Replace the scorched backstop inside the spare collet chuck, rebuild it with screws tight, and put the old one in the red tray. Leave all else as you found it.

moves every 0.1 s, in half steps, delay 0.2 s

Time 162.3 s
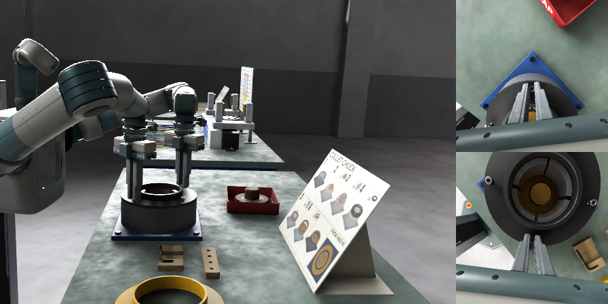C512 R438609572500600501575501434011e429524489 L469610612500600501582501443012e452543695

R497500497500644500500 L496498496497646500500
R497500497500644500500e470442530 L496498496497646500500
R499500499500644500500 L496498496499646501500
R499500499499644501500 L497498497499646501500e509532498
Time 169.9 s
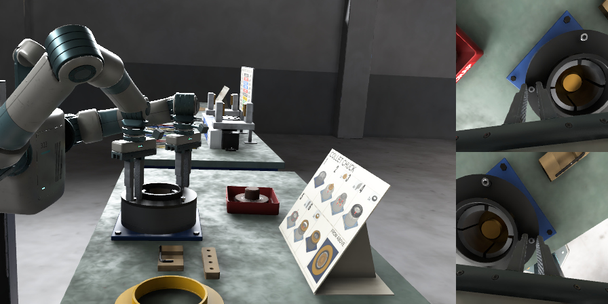C512 R438610572500600500448500415020e420507497 L469610612500600500456500410020e455554694

R497498500500368500500 L499498501500368500500
R497500500500368500500e529552481 L497498500500368500500
R499500501500368500500 L497498500500368500500
R497500500500368500500 L497498500500368500500e492470497
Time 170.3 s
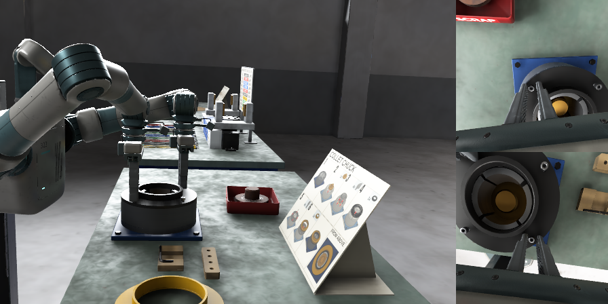C512 R438610572500600500523500403020e425516492 L469610612500600500532500405020e454549695

R497498500500368500500 L497498500500368500500
R497498500500368500500e523548487 L499498501501368499500
R497498500500368500500 L497498500500368500500
R499498501500374500500 L497498500500374500500e492472494
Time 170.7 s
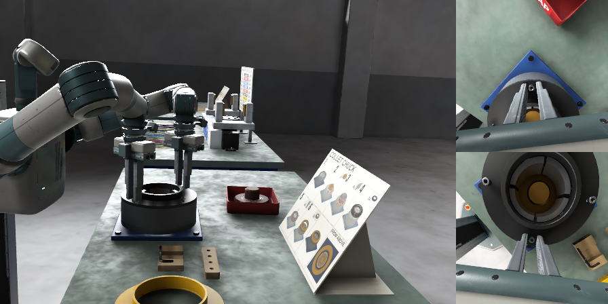C512 R438610572500600500585500448020e429525490 L469610612500600500590500456020e452544695

R499500501500412500500 L497498500500410500500
R499500501500462500480 L499498501500460500480
R499498499500534500500e494488503 L499498501500532500500
R497498500500590500500 L497498500500592500500
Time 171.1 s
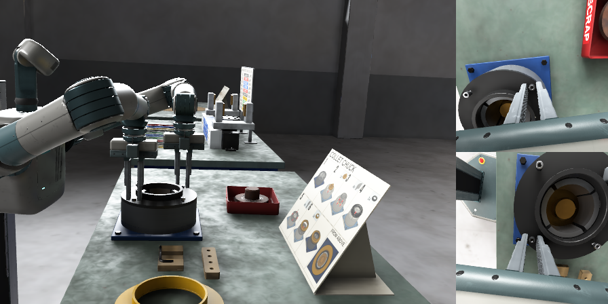C512 R438610572500600500600500510020e433532488 L469610612500600500598500520016e450539694

R497498500500628500500e480456508 L497498500500630500500e513534499
R499498501500642500500 L499498501500644500500
R499498501500648500500e475450512 L500498500500646500500e511534500
R500498500500648500500 L500498500500646500500
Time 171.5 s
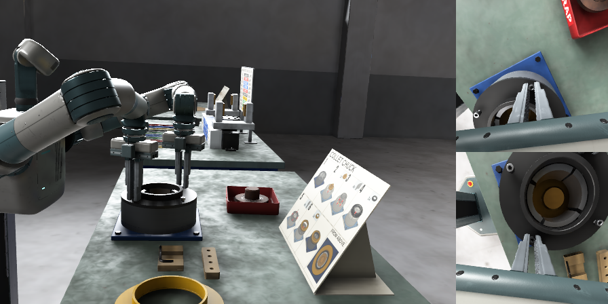C512 R437610572500600500592500461012e431528489 L468610612500600500595500469012e452542695

R499498499500648500500e472446517 L500498500500646500500
R499498499500648500500 L501498499500648500500
R499498499499648499500 L501498499500648500500e509528498
R499498499499648499500 L501498499499648499500
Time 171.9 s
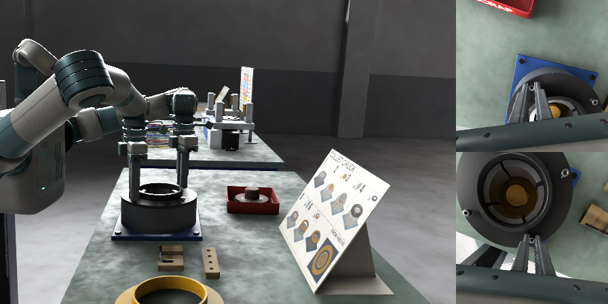C512 R438610572500600501529501404011e427519491 L468610612500600500538500408012e453548695

R499498499499648499500e466440534 L501498499499646499500
R499498499499640499500 L502498496499638499500
R499498499499600499500 L502498496497598500500
R499498499500552500500 L502498496497552500500
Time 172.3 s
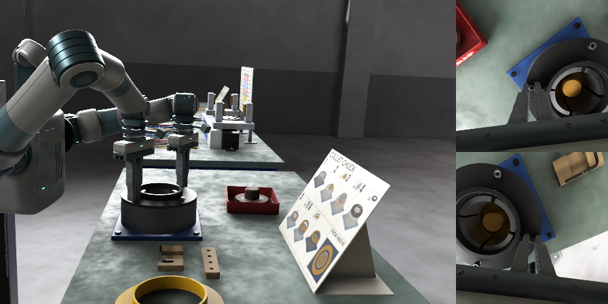C512 R438610572500600500445500416012e421510495 L468610612500600501454501411012e455553695

R499498499500520500500
L500498494499504499500
hold
hold
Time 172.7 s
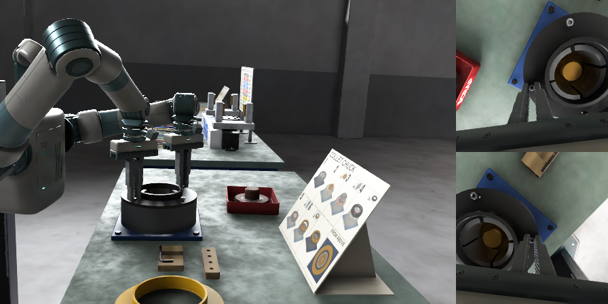C512 R438610572500600500421500438011e418504499 L468610612500600500427500431012e455556694

R499496499500500500510 L500496494499500499510
R499496499500500500509 L500494494499500499508
R499494499 L500494497
R497492500500494500500 L497492500500492500500
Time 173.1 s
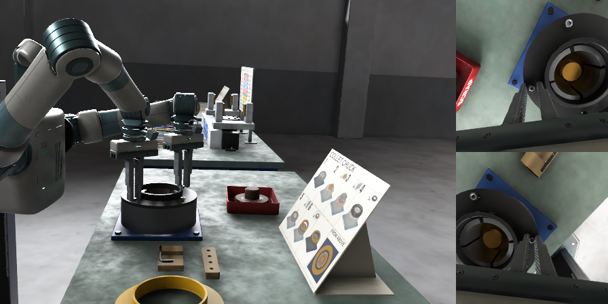C512 R438610572500600500421500438021e418504499 L469610612500600500427500432022e455556694

R496484501500456500500 L497484503500454500500e496482501
R499476501500414500500 L499476501500412500500e493468498
R500474500500382500500 L496474501501380499500e490460501
R503478497500370500500 L493478501500368500500e489460502
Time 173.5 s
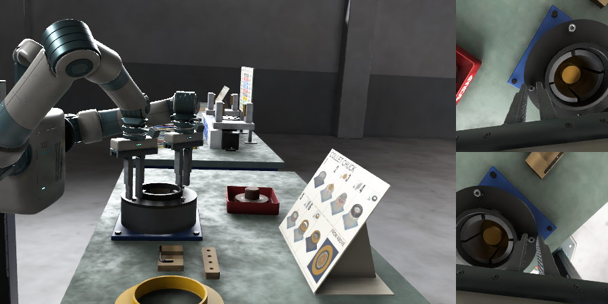C512 R438608572500600500430500429020e418505498 L469608612500600500437500422020e455555694

R512486489500366500500 L484484509500364500500e485464511
R525494483500364500500 L472492517500364500500e482466519
R540498479500366500500 L455496522500366500500e479466525
R552498477500370500500 L442498523500370500500e475460529
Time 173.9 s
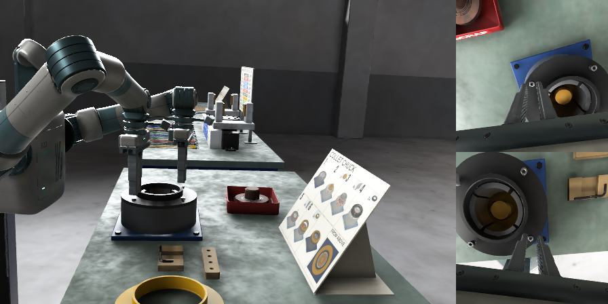C512 R439605571500600500499500400020e422512492 L467605613500600500509500400020e453547695

R562498481500374500500 L431498520500372500500e469448526
R570498487500376500500 L426498514500374500500e468442519
R575500496500376500500 L421496505500374500500e472442505
R579500503500376500500 L420498495501376501500e476444495
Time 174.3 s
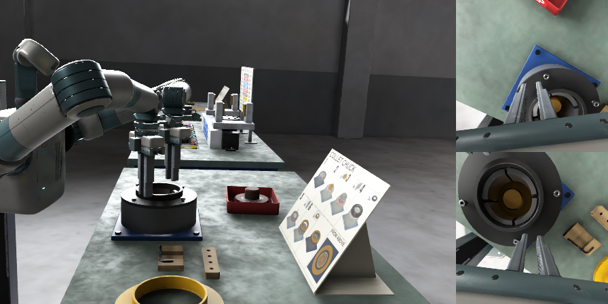C512 R448604568500600500569500427020e427524486 L458605616500600500576500435020e449540700

R576500514500376500500 L420498484500376503500e480442481
R571500524501378499500 L425498474500376503500
R562498532501376499500 L430498469499374501500
R555498536500372497500 L439498464500372500500e479434451
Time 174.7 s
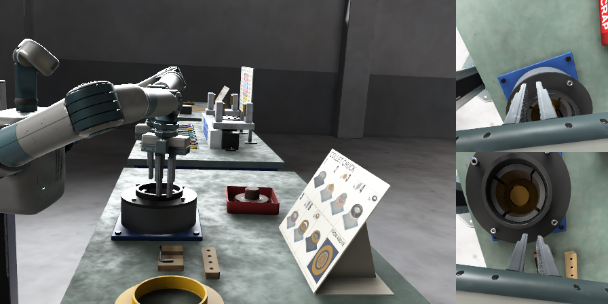C512 R462605568499600500600501492020e433534488 L445605615500600500600500503020e444529700

R544498536500368497500 L452498466500368500500e474432451
R531498531500366497500 L467498470500366500500e469432455
R518502522500366500500 L478500479499364501500e467440465
R508506512499364499500 L486506488499364501500e466444472
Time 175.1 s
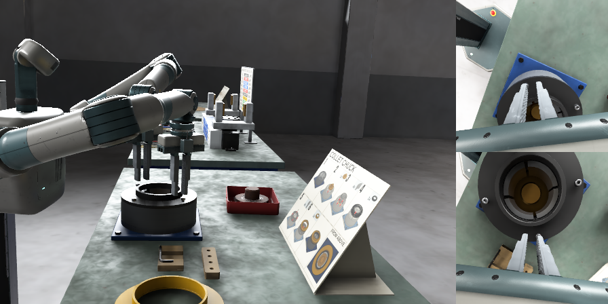C512 R471605574499600500578500563020e440541494 L435605609500600501570499572020e440517692

R503512506499364499500 L493510495499364501500e464448476
R499514501500364500500 L496512498500364500500
R499514499500366500500 L499512499500364500500
R497512500500366500500 L499512499499364499500e456448464
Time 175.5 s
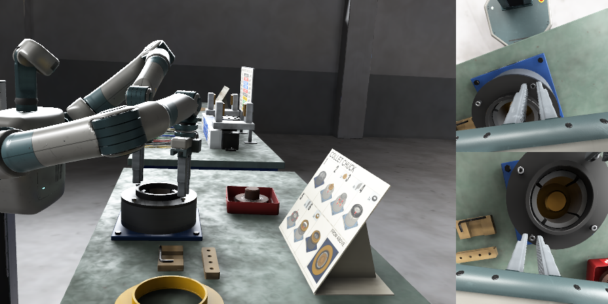C512 R473606576500600500509500600020e444547498 L433606607499600500496500600020e433506686

R499510499500382500500 L500510500499380499500e458452466
R497504500500422500500 L499504501499422499500
R499502501500464500480 L499500501500464500480
L499498501500490500500
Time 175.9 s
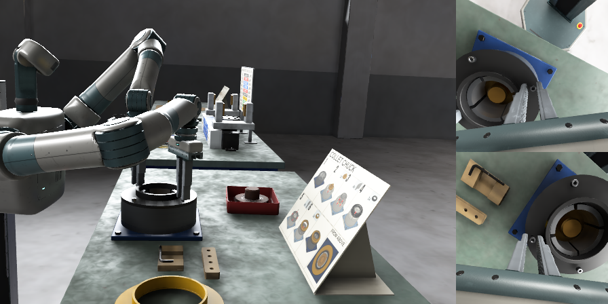C512 R473608576500600500439500579020e446553498 L433608607500600500429500570020e426497680

R500498500
hold
R499498499500518500500e494478500 L501498499500518500500
R499498499499560499500e487458495 L500500500499562499500
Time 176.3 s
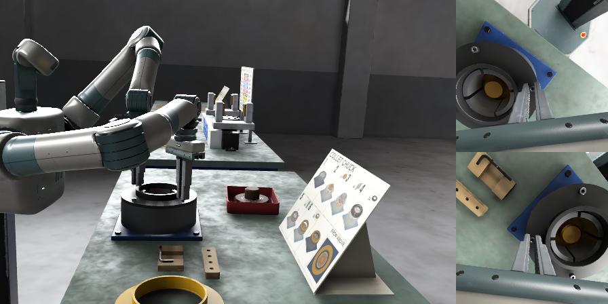C512 R473608576499600500432500573011e446554498 L433608607499600500422500563012e424495678

R499498499499604499500 L500500500499606499500
R499498499499632499500e489460500 L501500499499634499500
R499498499500642500500 L501500499500644500500
R499498499500646500500e490466501 L501500499500646500500e553568528
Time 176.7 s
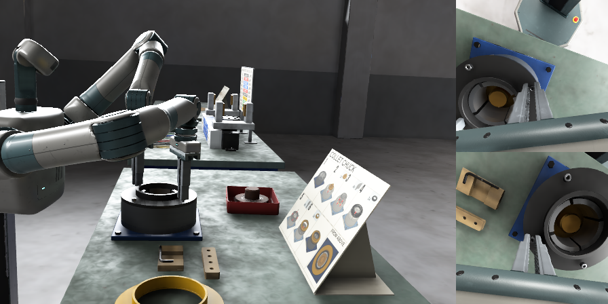C512 R473608576500600500464500593011e445549497 L433608607500600500452500588012e427499681

R499498499500646500500 L502500496499644501500
R499500499500640500500 L500500497499640501500
R499498499500634500500 L499500496499634501500e540562517
R499500499500632500500e496484504 L499500496497634500500
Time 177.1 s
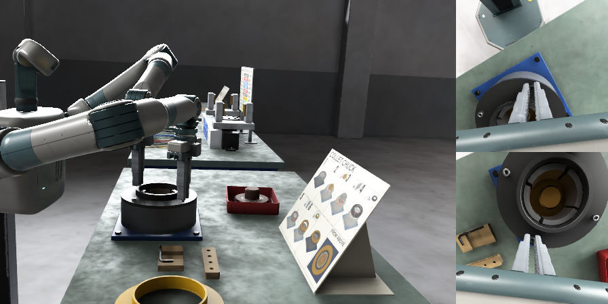C512 R473608577499600500546500589011e443543497 L433609608500600501533499594011e436510686

R499500499499638499500 L499500496497638500500
R499500499500642500500 L499500496497642500500
R499498499500644500500 L499500496499644501500e535562508
R499498499500644500500 L499500496499646501500
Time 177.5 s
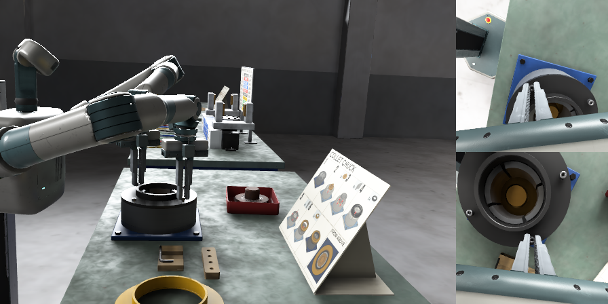C512 R473608577500600500596500529011e441540498 L433609608500600501591500542011e442519688

R499498499500646500500e487460512 L499500496499650501500
R499498499500650500500 L499500496499652501500
R499500499500652500500 L499500496497652500500e527560502
R499500499499652499500 L499500496497652500500
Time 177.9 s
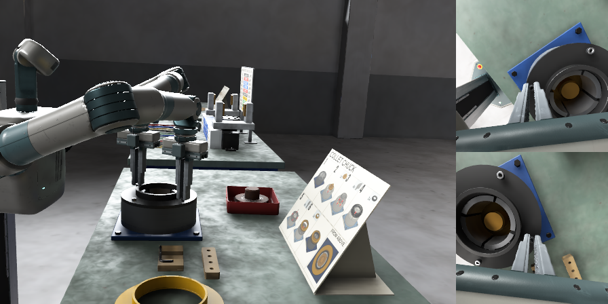C512 R473608577500600501584501446011e439534498 L433609608500600501591501458011e448529689

R497500497497650500500 L499500496499654501500
R499500499499650501500e483454523 L499500496499654501500e523558498
R497500497500652500500 L499500496499654501500
R499500499500652500500 L499500496497652500500
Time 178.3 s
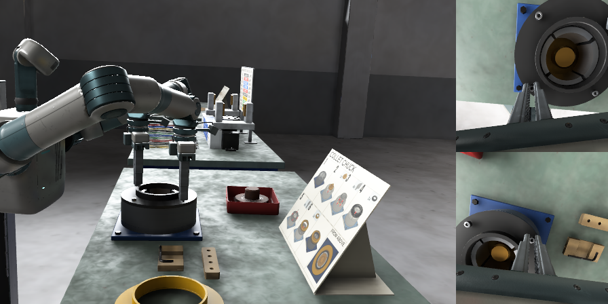C512 R473609577500600501511501401011e437526501 L433609608500600501524501403011e452539689

R499500499499652499500 L499500496499654501500
R499500499499650501500e479450539 L499500496499654501500e517558495
R499500499500650500500 L497500497499654501500
R499500499500628500500 L497500497499630501500
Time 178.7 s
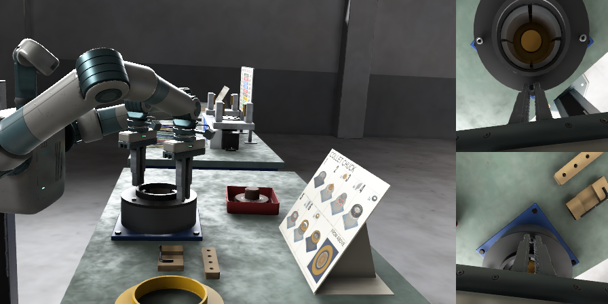C512 R473609576500600501429501430011e433518505 L433609608500600501439501421011e456548688

R499498499499582499500 L499500496499584501500
hold
hold
R499498499500502500500
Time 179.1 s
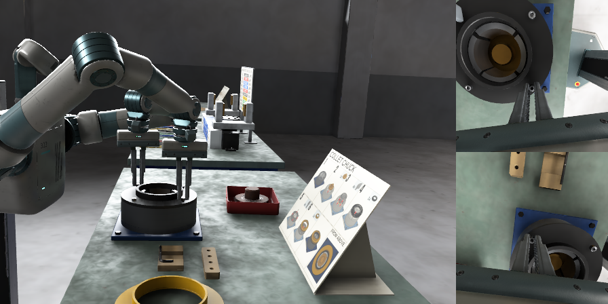C512 R473609576500600500401500489011e429510510 L433609608500600501403500476011e458555686

hold
R499498499500496500510 L497498497499496499510
R499498499500456500500 L497498497499456499500
R499498499500410500500 L499498499499410499500e491472511
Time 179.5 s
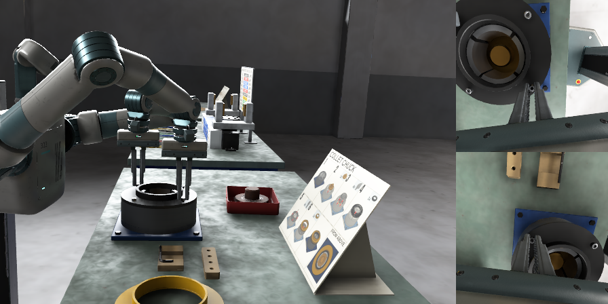C512 R473609576500600500400500491011e428509511 L433609608500600501402500478011e458556686

R497500500500372500500 L500498500500374500500
R497500500500358500500 L499500501500358500500e485456514
R497500500500354500500 L499498501500354500500
R499498501500354500500 L499498501499352499500e481450512
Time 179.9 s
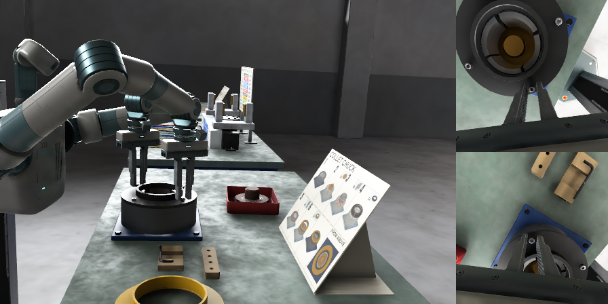C512 R473609576500600500418500443021e431514507 L433609607500600500426500433021e457552687

R499498501500354500500 L497498500499352499500
R497498500500354500500e521548481 L497498500499352499500
R497498500500352500500 L497498500500354500500e480450505
R497498500501352499500 L497498500500354500500
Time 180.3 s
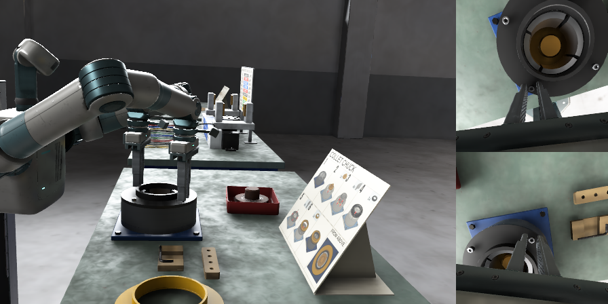C512 R473609576500600500491500400021e435523502 L433609607500600500504500400021e454543689

R499500501501352499500 L497498500500354500500
R497500500500354500500e517546489 L497498500500352500500e477450502
R499500499500354500500 L499498501500352500500
R499498501500354500500 L499498501500352500500e472446499
